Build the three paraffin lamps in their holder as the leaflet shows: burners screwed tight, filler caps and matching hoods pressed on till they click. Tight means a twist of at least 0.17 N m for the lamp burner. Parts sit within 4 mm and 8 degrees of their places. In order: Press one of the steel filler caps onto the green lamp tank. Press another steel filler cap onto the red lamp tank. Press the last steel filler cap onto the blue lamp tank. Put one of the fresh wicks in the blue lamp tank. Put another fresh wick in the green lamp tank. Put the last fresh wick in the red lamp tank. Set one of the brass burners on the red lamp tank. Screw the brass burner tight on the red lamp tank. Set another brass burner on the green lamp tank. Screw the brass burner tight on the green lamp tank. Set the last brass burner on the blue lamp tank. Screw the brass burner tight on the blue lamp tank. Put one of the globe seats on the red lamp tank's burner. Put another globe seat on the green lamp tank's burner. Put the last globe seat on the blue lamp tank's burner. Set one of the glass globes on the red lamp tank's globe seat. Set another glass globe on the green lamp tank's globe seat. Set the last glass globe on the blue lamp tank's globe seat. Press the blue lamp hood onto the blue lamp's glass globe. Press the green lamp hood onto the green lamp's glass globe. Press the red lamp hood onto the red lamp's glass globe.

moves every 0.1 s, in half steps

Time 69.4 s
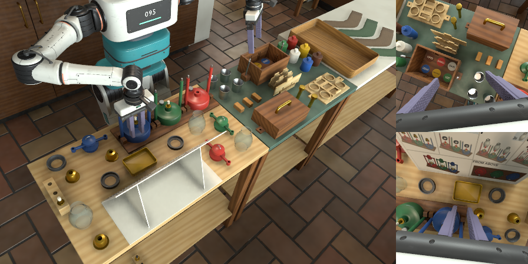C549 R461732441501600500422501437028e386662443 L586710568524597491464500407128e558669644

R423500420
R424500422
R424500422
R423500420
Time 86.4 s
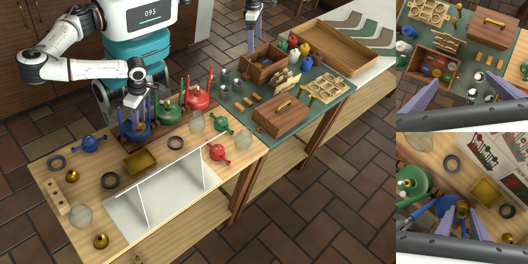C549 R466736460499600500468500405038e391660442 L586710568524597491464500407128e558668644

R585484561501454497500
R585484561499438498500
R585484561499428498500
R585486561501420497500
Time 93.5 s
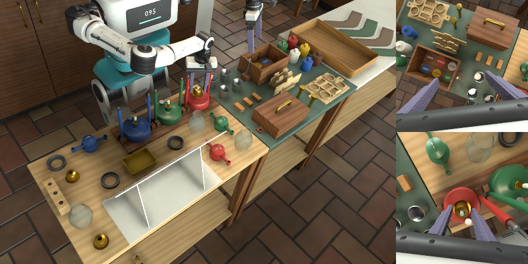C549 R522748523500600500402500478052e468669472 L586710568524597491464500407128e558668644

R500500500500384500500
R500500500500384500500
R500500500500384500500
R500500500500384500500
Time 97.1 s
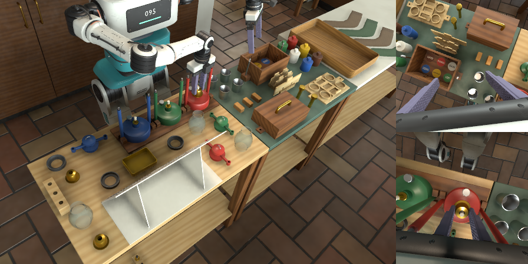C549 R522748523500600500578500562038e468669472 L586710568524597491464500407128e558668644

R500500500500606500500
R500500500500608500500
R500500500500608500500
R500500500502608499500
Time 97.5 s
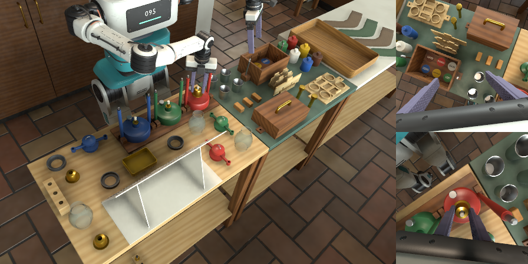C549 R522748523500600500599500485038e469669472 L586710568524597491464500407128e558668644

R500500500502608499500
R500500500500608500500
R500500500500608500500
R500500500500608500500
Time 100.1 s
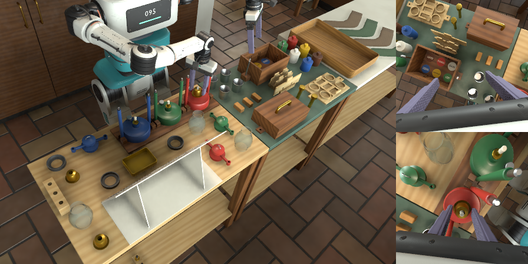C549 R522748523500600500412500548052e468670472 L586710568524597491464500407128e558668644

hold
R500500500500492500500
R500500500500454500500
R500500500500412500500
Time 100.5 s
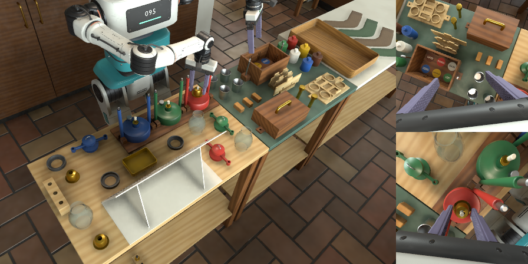C549 R522748523500600500403500525052e468670472 L586710568524597491464500407128e558668644

R500500500500396500500
R500500500500394500500
R500500500500392500500
R502500499500392500500
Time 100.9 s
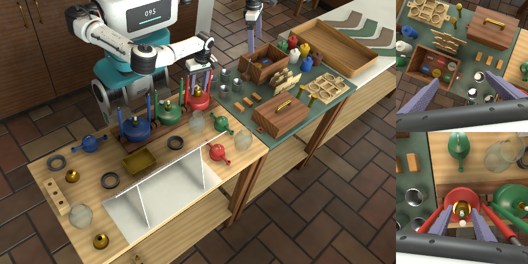C549 R522748523500600500416500446052e468670472 L586710568524597491464500407128e558668644

R502500499500392500500
R500500500500392500500
R500500500500392500500
R500500500500392500500
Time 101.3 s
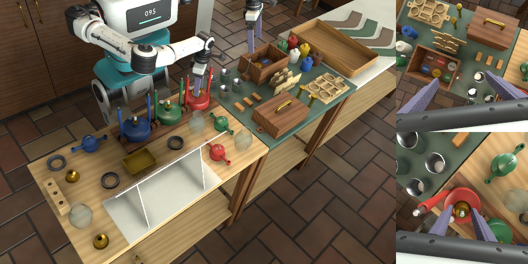C549 R522748523500600500483500401052e469669472 L586710568524597491464500407128e558668644

R500500500502392499500
R500500500502392499500
R500500500500394500500
R500500500500394500500
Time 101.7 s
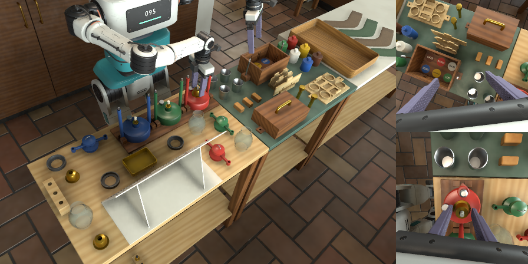C549 R522748523500600500561500421052e468669472 L586710568524597491464500407128e558668644

R500500500500392500500
R500500500500392500500
R500500500500392500500
R500500500500392500500
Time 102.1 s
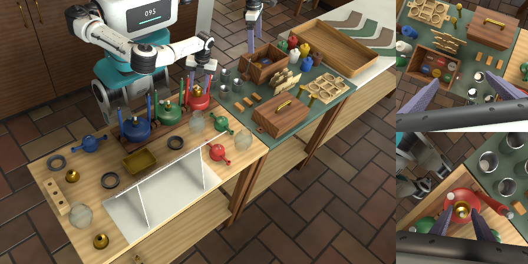C549 R522748524500600500600500492052e469669472 L586710568524597491464500407128e558668644

R500500500500392500500
R500500500500392500500
R500500500500394500500
R499500498500394500500
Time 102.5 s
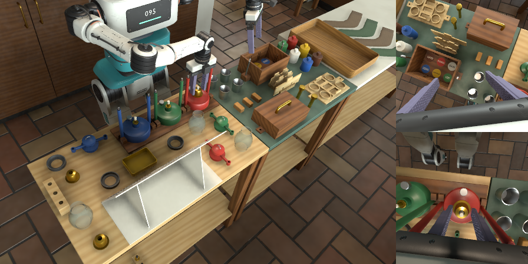C549 R522748524500600500574500568052e469669472 L586710568524597491464500407128e558668644

R499500498500392500500
R500500500500392500500
R500500500500392500500
R500500500500392500500
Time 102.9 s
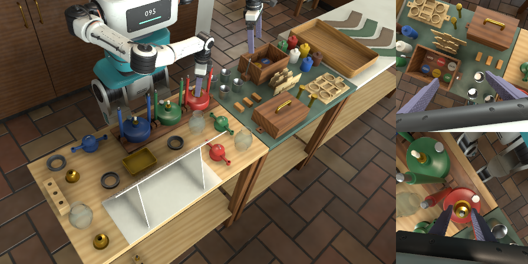C549 R522748523500600500499500600052e468669472 L586710568524597491464500407128e558668644

R500500500500394500500
R500500500500400500482
R500500500499438498500
R500500500499480498500
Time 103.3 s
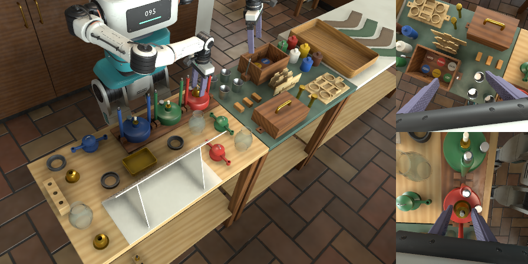C549 R522748523500600500444500583051e468669472 L586710568524597491464500407128e558668644

R500500500
hold
hold
R500500500500508500500
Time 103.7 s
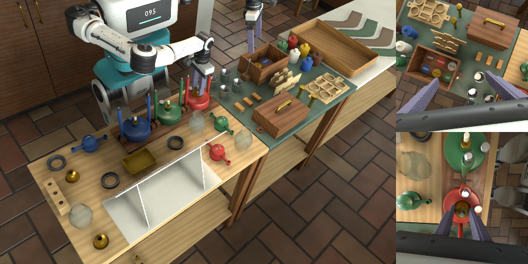C549 R522748523500600500445500584039e468669472 L586710568524597491464500407128e558668644

R500500500500546500494
R500500500500586500500
R500500500501604502500
R500500500501608502500
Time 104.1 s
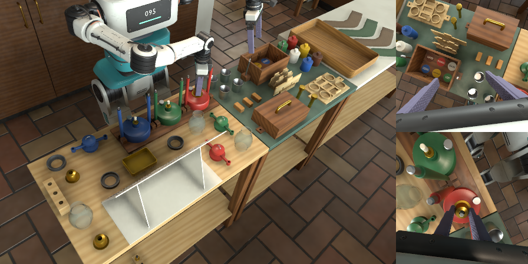C549 R522748523500600500507500600039e468669472 L586710568524597491464500407128e558668644

R500500500500608500500
R500500500500606500500
R500500500500608500500
R500500500500608500500
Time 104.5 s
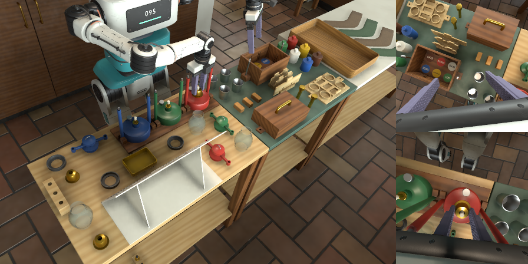C549 R522748523500600500578500563039e469669472 L586710568524597491464500407128e558668644

R500500500500608500500
R500500500500608500500
R500500500500608500500
R500500500500608500500
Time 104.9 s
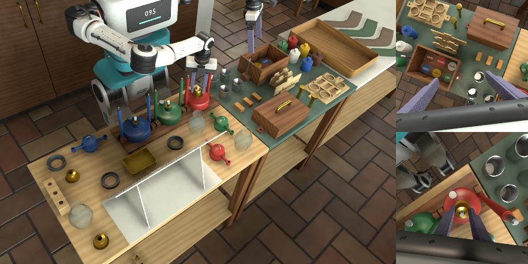C549 R522748523500600500599500485039e468669472 L586710568524597491464500407128e558668644

R500500500500608500500
R500500500500606500500
R500500500500606500500
R500500500500608500500
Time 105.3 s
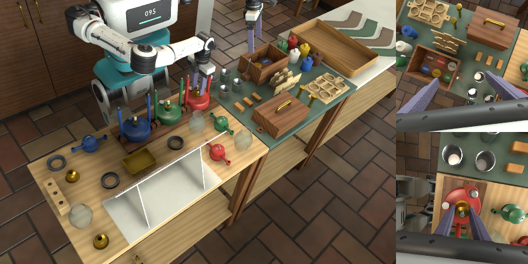C549 R522748523500600500556500417039e468669472 L586710568524597491464500407128e558668644

R500500500500608500500
R500500500500608500500
R500500500500608500500
R500500500500608500500
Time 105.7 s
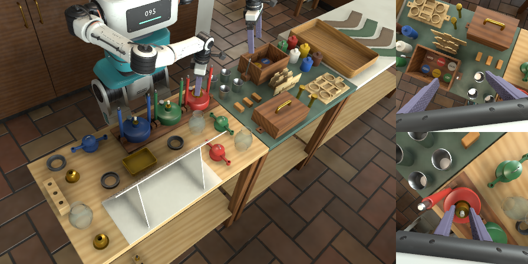C549 R522748523500600500477500403039e468669472 L586710568524597491464500407128e558668644

R500500500500608500500
R500500500500608500500
R500500500500608500500
R500500500500608500500
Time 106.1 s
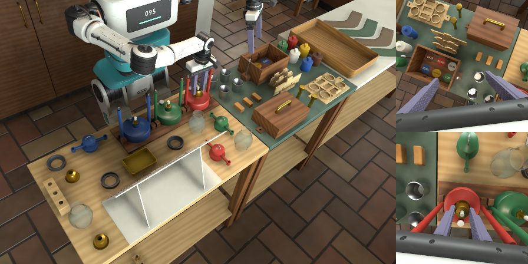C549 R522748523500600500413500451039e468670472 L586710568524597491464500407128e558668644

R500500500500608500500
R500500500500608500500
R500500500500606500500
R500500500500600500500
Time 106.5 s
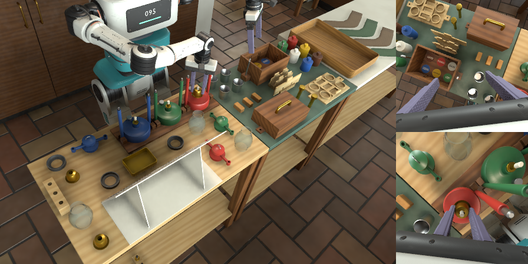C549 R522748523500600500405500530039e468670472 L586710568524597491464500407128e558668644

R500500500500562500500
R500500500500520500500
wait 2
R500500500500500500514
R500500500500500500513
hold
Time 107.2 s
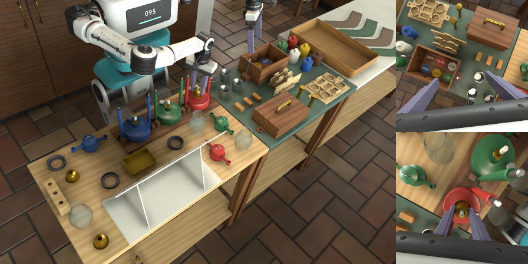C549 R522748523500600500412500547039e468670472 L586710568524597491464500407128e558668644

hold
hold
hold
R500500500500476500500
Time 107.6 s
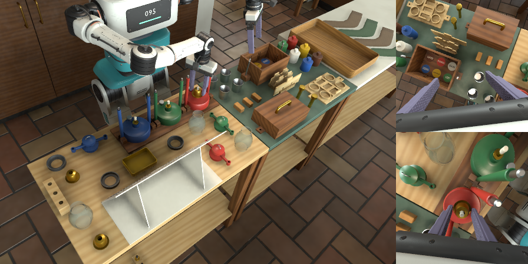C549 R522748523500600500411500545052e468670472 L586710568524597491464500407128e558668644

R500500500500432500500
R500500500500400500500
R500500500500392500500
R500500500500392500500
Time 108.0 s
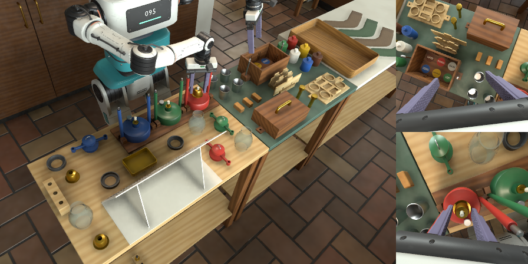C549 R522748523500600500404500473052e468670472 L586710568524597491464500407128e558668644

R500500500500390500500
R500500500500390500500
R500500500500392500500
R500500500500392500500
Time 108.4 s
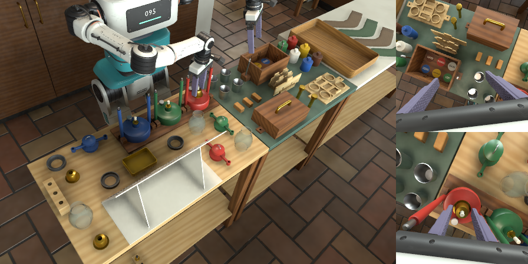C549 R522748523500600500456500410052e469669472 L586710568524597491464500407128e558668644

R500500500500390500500
R500500500500390500500
R500500500500392500500
R500500500502392499500
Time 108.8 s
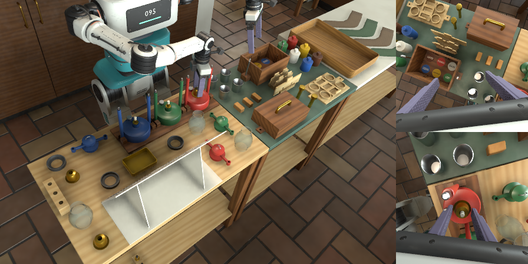C549 R522748524500600500537500407052e469669472 L586710568524597491464500407128e558668644

R500500500500392500500
R500500500500392500500
R500500500500390500500
R499500498500390500500
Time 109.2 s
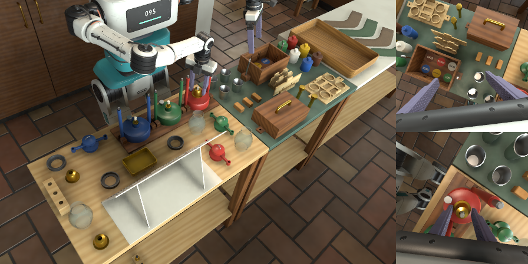C549 R522748524500600500594500466052e469669472 L586710568524597491464500407128e558668644

R500500500500392500500
R500500500500392500500
R500500500500392500500
R500500500500416500482
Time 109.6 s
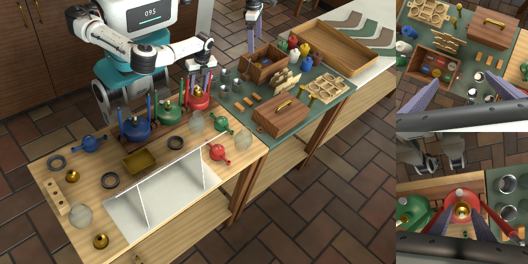C549 R522748523500600500590500544052e468669472 L586710568524597491464500407128e558668644

R500500500500460500500
hold
hold
hold
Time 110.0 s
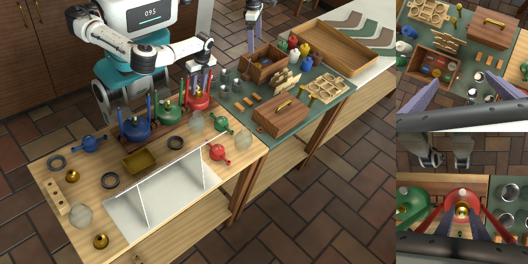C549 R522748523500600500585500553038e468669472 L586710568524597491464500407128e558668644

hold
R500500500500524500500
R500500500500566500495
R500500500500594500500
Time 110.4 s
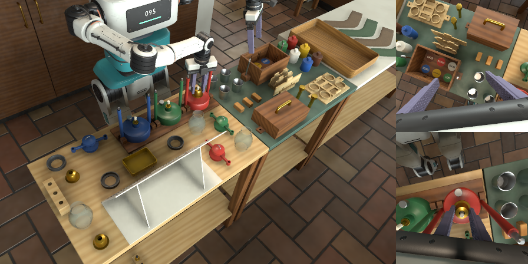C549 R522748523500600500597500522038e468669472 L586710568524597491464500407128e558668644

R500500500500602500500
R500500500500602500500
R500500500500602500500
R500500500500602500500
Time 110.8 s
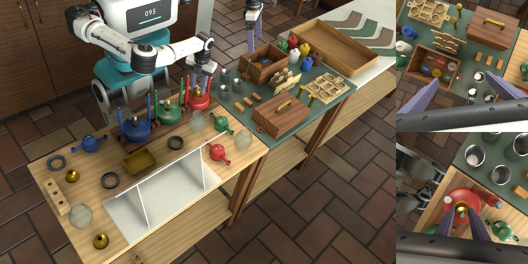C549 R522749523500600500585500447038e469669472 L586710568524597491464500407128e558668644

R500500500500602500500
R500500500500604500500
R500500500500604500500
R500500500500602500500
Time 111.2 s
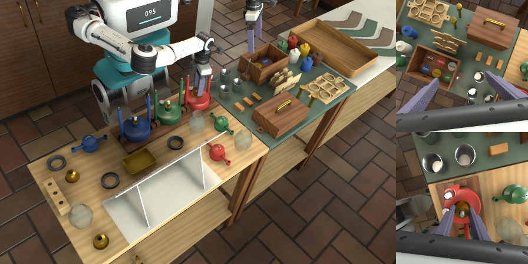C549 R522749523500600500522500402038e469669472 L586710568524597491464500407128e558668644

R500500500500602500500
R500500500500604500500
R500500500500604500500
R500500500500594500500
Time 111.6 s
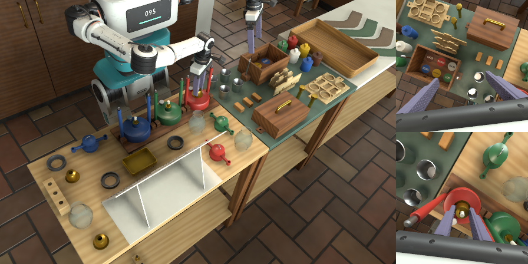C549 R522749523500600500447500415038e469670472 L586710568524597491464500407128e558668644

R500500500500580500500
R500500500500566500500
R500500500500554500500
R500500500500544500500
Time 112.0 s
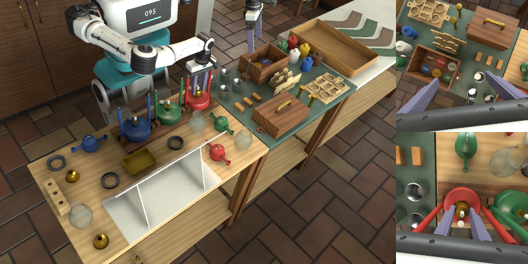C549 R522749523500600500415500448039e469670472 L586710568524597491464500407128e558668644

R500500500500534500500
R500500500500522500500
R500500500500512500500
hold
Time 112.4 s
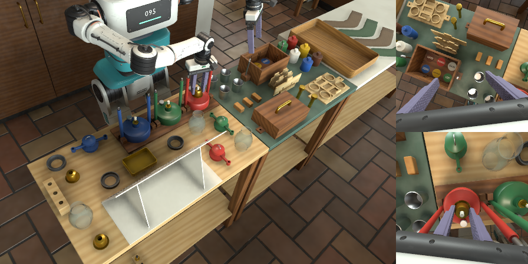C549 R522749523500600500408500460039e468670472 L586710568524597491464500407128e558668644

hold
R500500500500500500515
R500500500500500500512
hold
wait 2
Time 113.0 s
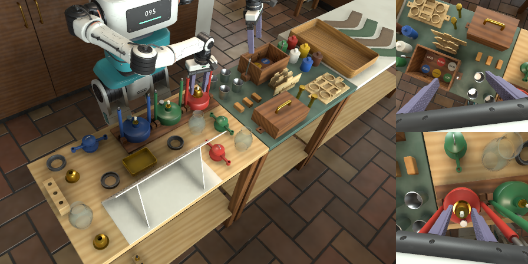C549 R522749523500600500408500460051e468670472 L586710568524597491464500407128e558668644

hold
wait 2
R502484499
R503466497
R510452486
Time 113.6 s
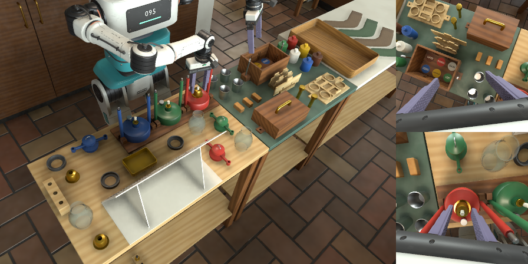C549 R523745523500600500408500460051e468668472 L586710568524597491464500407128e558668644

R520448470500498500500
R529464453500494500500
R528484436500492500504
R508496428500490500500
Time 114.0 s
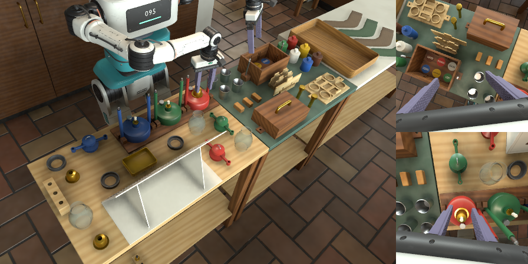C549 R528737513500600500410500456051e467664470 L586710568524597491464500407128e558668644

R480500425500488500500
R447504427500486500500
R425504432500484500500
R416504435500482500500
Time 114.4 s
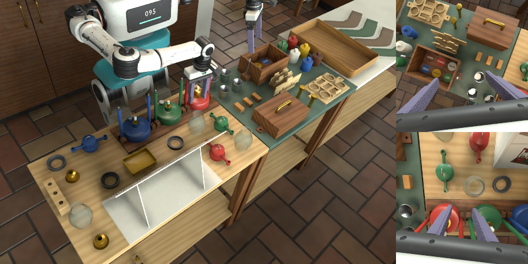C549 R518738497500600501415500447055e454664457 L586710568524597491464500407128e558668645

R414504436498482501500
R412504436498480501500
R410504437501478502500
R409506435501478502500
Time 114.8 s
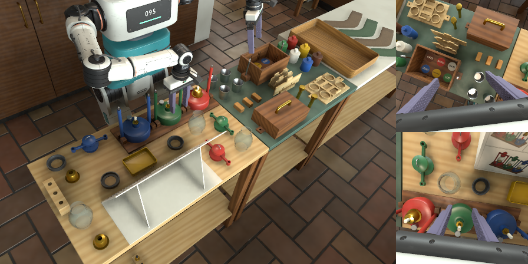C549 R499738483501600500425501434055e433664445 L586710568524597491464500407128e558668645

R410506437499478503504
R412506436499478503500
R412504436501478502500
R412504436501478502500
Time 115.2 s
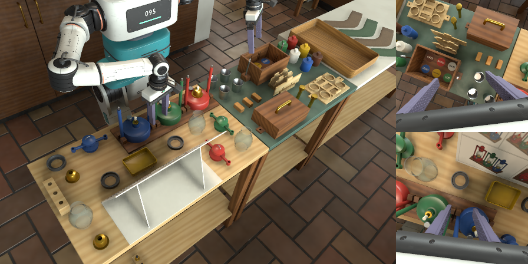C549 R479740468501600500437501422059e409665440 L586710568524597491464500407128e558668645

R412504436499478503497
R412504436499478503500
R412504436501478502500
R412506436501478502500e402500528
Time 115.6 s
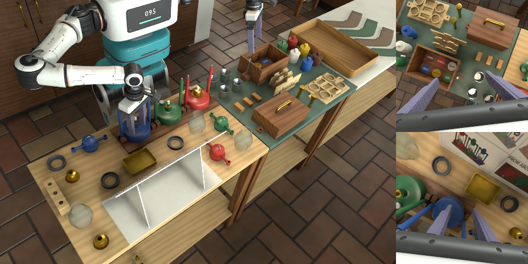C549 R459740454500600500451500413056e385666443 L586710568524597491464500407128e558668645

R412506436500478500500e413496535
R412504436498480501500
R414502436498480501500
R412504436499482503500
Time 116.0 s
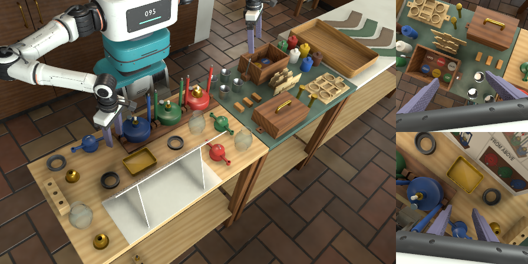C549 R440741439501600500466500406056e365666452 L586710568524597491464500407128e558668645

R412506436501484502500
R412504436501484502500
R412504436498486501500
R415508439498490501500
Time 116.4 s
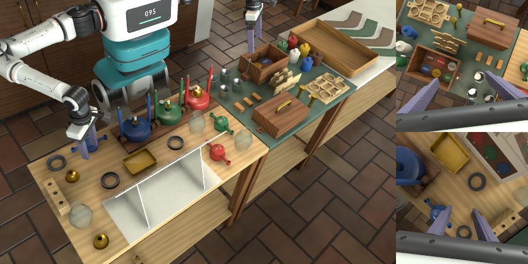C549 R420742425501600500477501403056e354667460 L586710568524597491464500407128e558668645

R421514444498492501500
R438532453
R458548467
R478548484
